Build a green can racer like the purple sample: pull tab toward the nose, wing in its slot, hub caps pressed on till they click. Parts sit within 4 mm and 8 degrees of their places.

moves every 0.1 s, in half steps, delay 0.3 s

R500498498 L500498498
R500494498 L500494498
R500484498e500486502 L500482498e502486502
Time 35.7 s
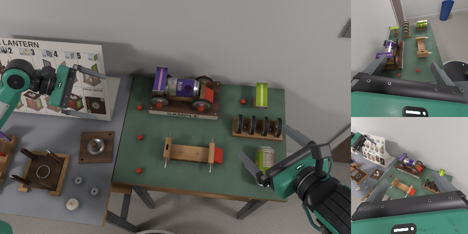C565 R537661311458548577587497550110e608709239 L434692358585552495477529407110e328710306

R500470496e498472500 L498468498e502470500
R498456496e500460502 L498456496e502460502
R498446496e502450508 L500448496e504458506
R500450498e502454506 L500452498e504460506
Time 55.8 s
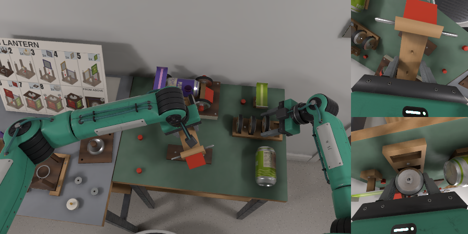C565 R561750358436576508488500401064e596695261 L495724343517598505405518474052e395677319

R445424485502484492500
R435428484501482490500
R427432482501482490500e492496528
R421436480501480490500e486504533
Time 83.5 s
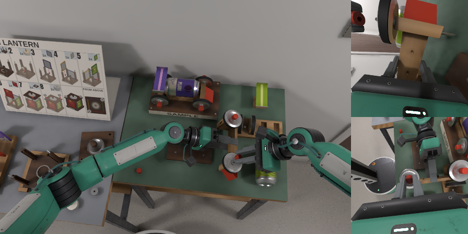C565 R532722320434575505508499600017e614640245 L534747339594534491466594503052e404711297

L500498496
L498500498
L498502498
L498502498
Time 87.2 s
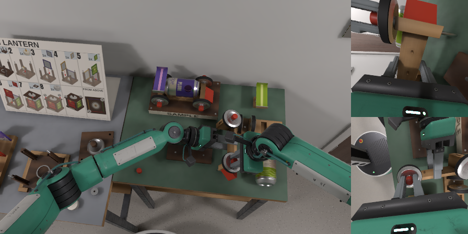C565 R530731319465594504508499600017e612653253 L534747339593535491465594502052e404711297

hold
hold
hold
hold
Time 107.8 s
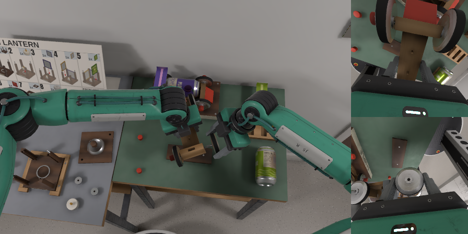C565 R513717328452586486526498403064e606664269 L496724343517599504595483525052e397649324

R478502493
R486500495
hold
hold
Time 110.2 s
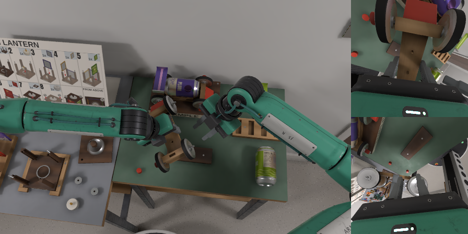C565 R502711337451587490565528430032e600670279 L479723340541588524583454530052e372650323

R435526518544436504500 L409486479521486451500
R435528516544436502500 L409486481519488453500
R435532516544434502500 L417488481518490459500
R437534517544436502500 L433490484516492467500
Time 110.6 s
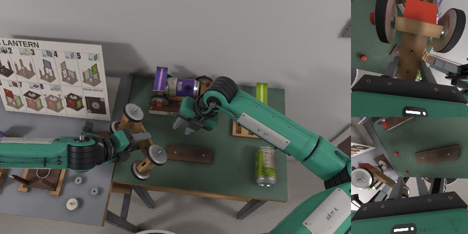C565 R488717342451587494586547482032e591677289 L459721335564563543557423528052e337668306

R441538515544436500500 L460494490509494480500
R445540515542436500500 L484498497504498492500
R445542515542434500500 L498500500
R447546513544436498500
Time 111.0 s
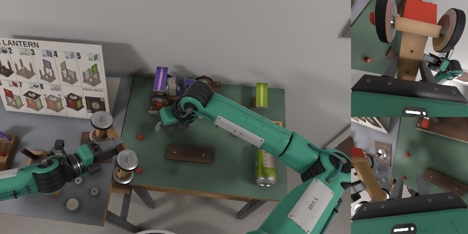C565 R473724345451587499579545540032e581684297 L443719331575538554531407521052e315685277

R449548511544438498500
R453550509540442498500
R458556508534448496500
R466556506526462497500
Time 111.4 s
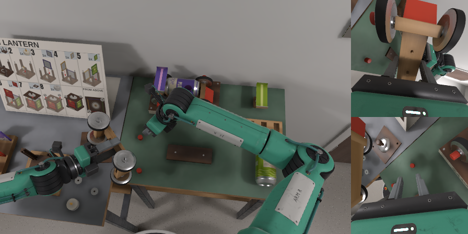C565 R462733349451587502552528581032e572690303 L442719332576536555529407520052e313687272

R474550505516478499500
R482542501508490498500
R490524497502496500500
R498508498
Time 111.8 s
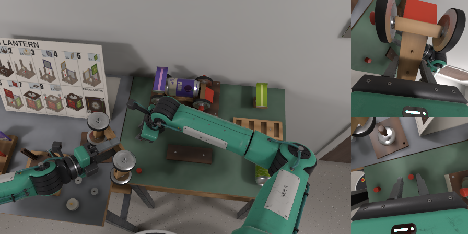C565 R452747351451587506515502599032e564694306 L442719332576536555529407520052e313687272

hold
hold
hold
hold
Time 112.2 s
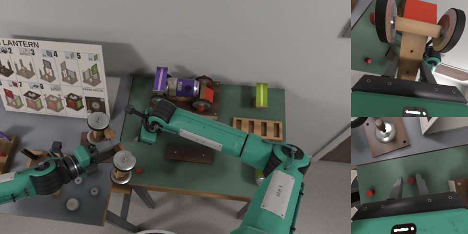C565 R450752351451587506512500599032e561697306 L442719331576536555529407520052e313687272

hold
R502498498 L504498498
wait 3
R502506498502500500500
R504516498
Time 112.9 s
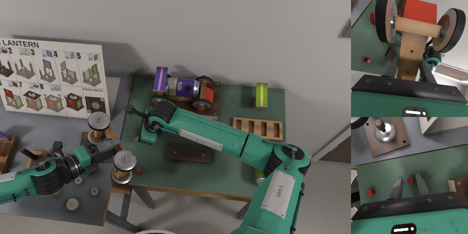C565 R450752351450587506512500599032e561697306 L442719332576536555529407520052e313687273

R504522498e498502500
R502524498
R502518498
R500508496
R500500498
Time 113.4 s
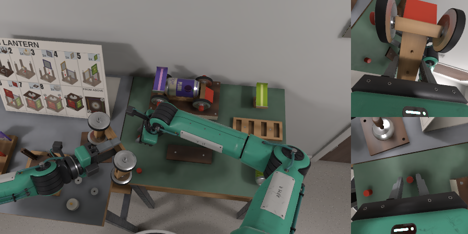C565 R451755351450587506512500599032e561698305 L442719332576536555529407520052e313687273

R500500498
hold
R500498498500500500468
hold
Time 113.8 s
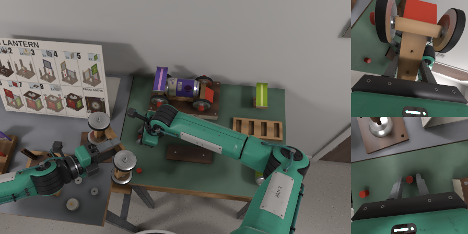C565 R451758351450587507512500599032e561698305 L442719332576536555529407520052e313687273

hold
hold
hold
hold
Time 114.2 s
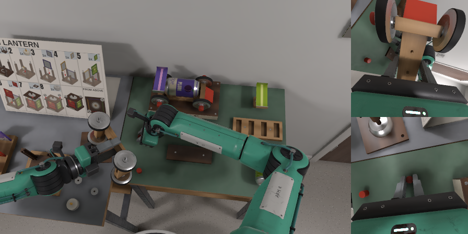C565 R451758351450587506512500599017e561698305 L442719332576536555529407520052e313687273

R502486498
R504470496
R510446497500498502500
R518426497500496502500
R530412498498492504500
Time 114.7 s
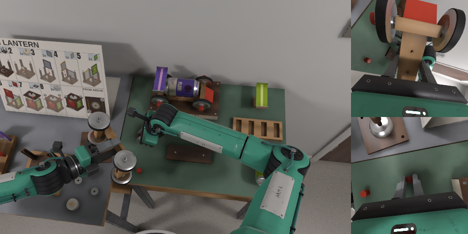C565 R451756351450587507512500599016e561698305 L442719332576536555529407520052e313687273

R540404496498490506500 L502496498
R550404497498488508500 L514492497
R558408499495486510500 L528484498
R564414502495484510500 L552472499500502500500
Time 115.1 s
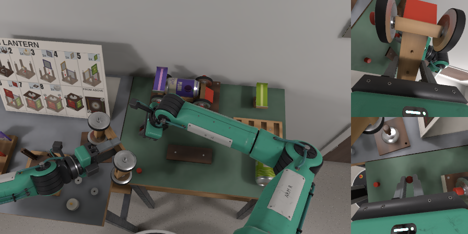C565 R456739351448585504508500600016e567692306 L442719332576536555529407520052e313687273

R568422504497484510500 L574464500500504502500
R576426504497486510500 L590462501498506502500
R582430505497486510500 L596466501498506502500
R586436507497486510500 L598470499500506502500
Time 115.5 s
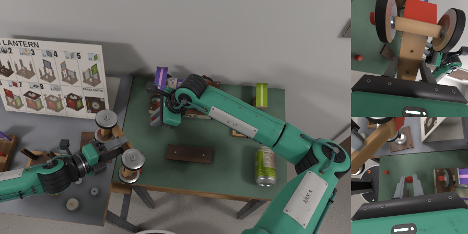C565 R469720351443582496498503600016e578682302 L451715332576536554530407520052e318688278

R588442507497486510500 L598478497500506502500e590496569
R590448507497486512500 L600490500498506502500
R592456507497486512500 L598502501500506502500
R594464507497486510500 L596516499500506502500
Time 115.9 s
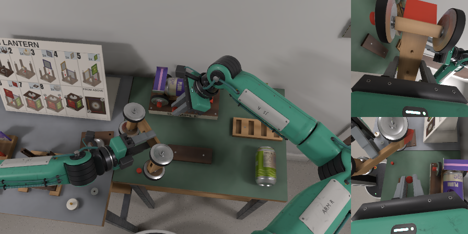C565 R488706354437577489487504599016e588674296 L472709333578538550532407520052e335689295

R598468509499486510500 L592524499498504502500
R600476507499486510500 L588534499498504502500
R600486507499486512500 L586544499500504502500
R594504505497486512500 L582552499500504502500
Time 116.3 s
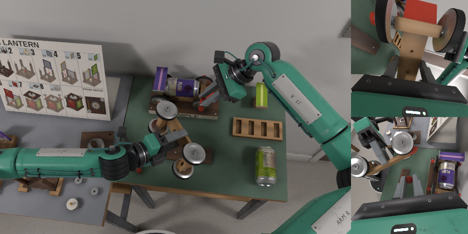C565 R509697356433571481476504597016e595669289 L495711334579540546535408519052e356690306

R580522500497488510500 L578556500498506502500
R554548495500488508500e498510498 L576560500
R527568487500488508500 L572562498500504500500
R489580479500490508500 L560560497500504500500
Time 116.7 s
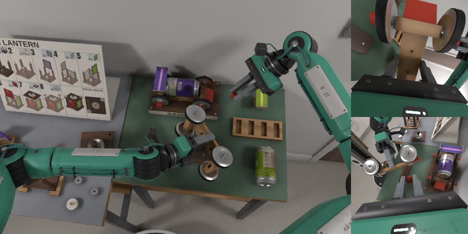C565 R531696359428564473466502594016e598668284 L514722334580542543537409519052e375696309

R459578476500494506500 L546554499
R447568477 L526546497500502500500
R451552481500498500500 L508538498
R467530488 L498530498
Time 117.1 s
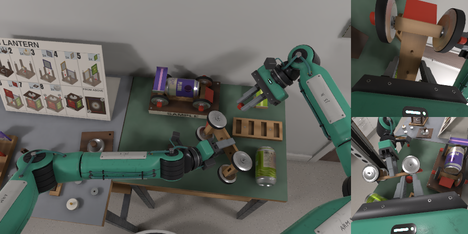C565 R534711356427559467459500591016e597672283 L530735335581543540539410518052e392701306

R484510493 L498520498
R494502496 L498510498
L498504496
hold
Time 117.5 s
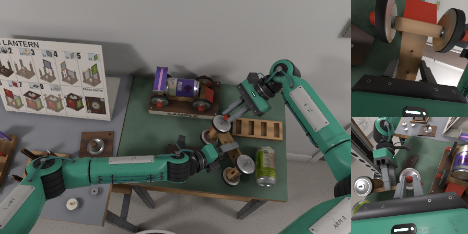C565 R526721353427558465457500590016e595677283 L533744335581543539539410518052e397706303

L496498498500500500500
hold
L498496498
hold
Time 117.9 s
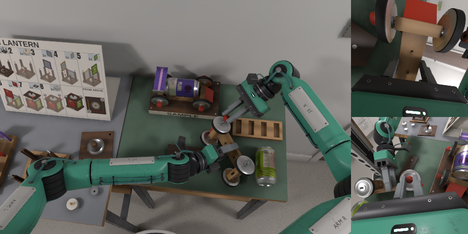C565 R525722353427558466457500590016e595677283 L533745335581543539539410518052e397707302

hold
L496496498
R496496496
hold
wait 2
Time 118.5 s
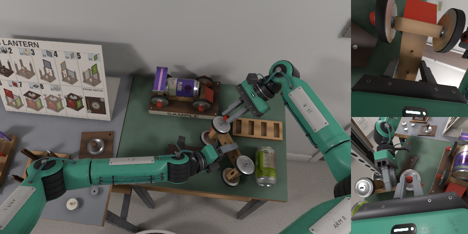C565 R525722353427558466457500590016e595677283 L533745335581543539539410518052e397706302

hold
R498498498 L498498498
L498500498
L498502496
L498504496
L498504498
L498502498
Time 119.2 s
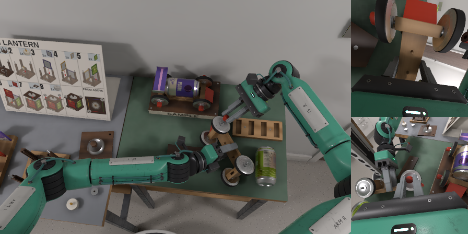C565 R525722352427558466457500590016e595677283 L533745335581543539539410518052e397707302

L498498498
hold
hold
hold
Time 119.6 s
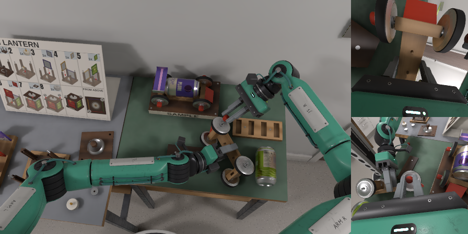C565 R525722352427559466457500590016e595677283 L533746335581543539539410519052e397707301

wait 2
R498500496
R498504496
R498508496498500500500
R498510498
R496508496
R494506496
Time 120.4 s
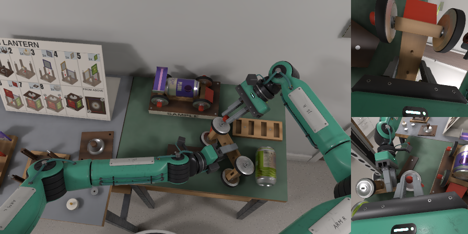C565 R525722352427559466457500590016e595678283 L533746335581543539539410519052e397707301

R494508496
R494508496
R496504496
R496502496
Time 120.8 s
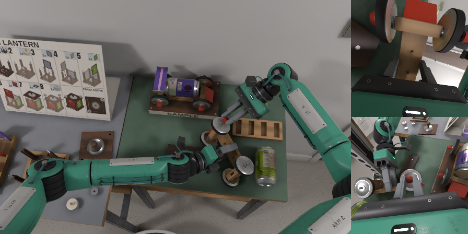C565 R525724352427558465457501590016e595679283 L533746335581543539539410519052e397707301

hold
hold
hold
R498498498
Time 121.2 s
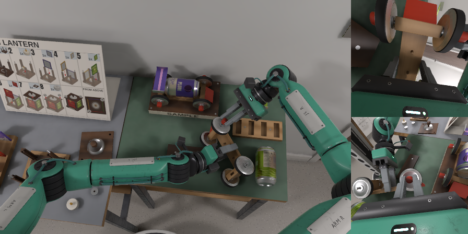C565 R524726352427558465457501590016e595679283 L533746335581543539539410519052e397707301

R496502498
R494506496
R494508496
R494508496
R494508496
R492510494
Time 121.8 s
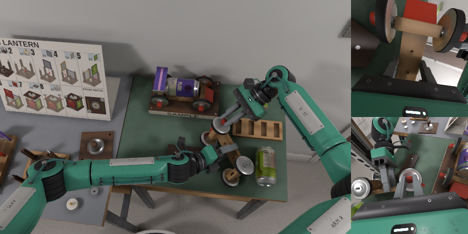C565 R524727351427558465457501591016e594680283 L533746335581543539539410519052e397707301

R492514494500498498500
R490518493
R490520491
R488524491
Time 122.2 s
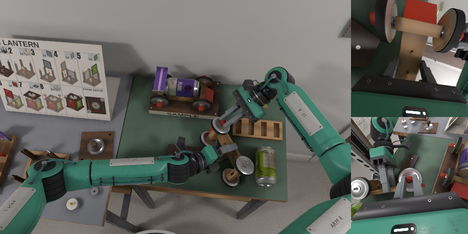C565 R523728351426558465458500591016e594680283 L532746335581543539539410519052e397707301

R486528491
R498498498500500498500 L498498500500500500500
R500496498
hold
